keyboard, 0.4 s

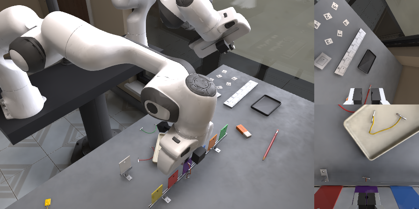R 79 576 429, -5 100 5, 70 0 71, 1. L 264 410 806, 65 73 24, 76 -63 -16, 12. Camera 1458, 0 65 76, 100 0 0

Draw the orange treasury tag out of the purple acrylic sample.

R> k1 l1 x1
